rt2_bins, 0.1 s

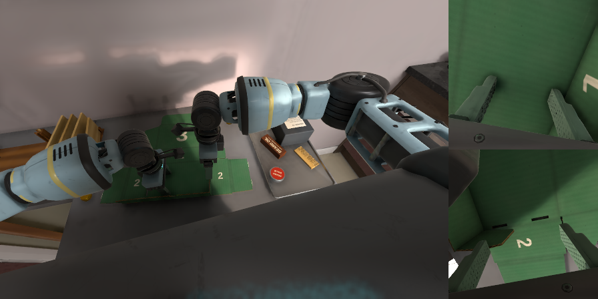R 434 -36 876, -9 8 -99, 98 -16 -10, 90. L 430 116 815, -1 -8 -100, -99 11 0, 67. Base. Head -14 56. Camera 153 -18 1355, 55 -14 -82, -25 -97 0

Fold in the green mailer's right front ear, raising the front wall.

0 129 128 128 128 128 128 45 128 128 128 128 128 128 98 128 128 128 128 128
